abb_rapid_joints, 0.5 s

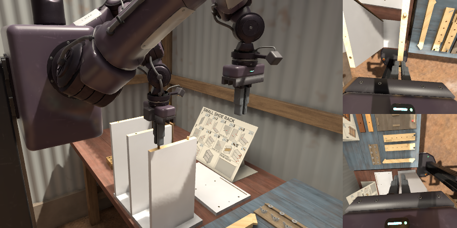R joints 150 45 -137 109 -79 35 -131, 450 -274 511, 1 0 -100, -100 -3 -1, 7. L joints 124 -4 -109 112 -58 24 29, 314 -77 382, 0 1 -100, 3 -100 -1, 6. Torso joints 871. Base. Camera -72 -705 711, 54 78 -31, 82 -57 1
T_ROB_R: MoveAbsJ [149.7,45.4,-136.9,109.4,-78.9,35.3,-130.7], vmax, fine, tool0;
T_ROB_R: g_MoveTo 7.4;
T_ROB_L: MoveAbsJ [124.1,-3.6,-109.0,112.4,-57.8,23.6,28.8], vmax, fine, tool0;
T_ROB_L: g_MoveTo 6.1;
Set_torso [871.2];
Set_base [0.0,0.0,0.0];

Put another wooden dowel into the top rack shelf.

T_ROB_R: MoveAbsJ [149.5,45.4,-137.0,109.1,-78.9,35.3,-130.9], vmax, fine, tool0;
T_ROB_R: g_MoveTo 8.7;
T_ROB_L: MoveAbsJ [122.6,-4.3,-110.3,112.1,-57.1,21.9,28.6], vmax, fine, tool0;
T_ROB_L: g_MoveTo 0.0;
Set_base [-0.1,0.0,0.0];
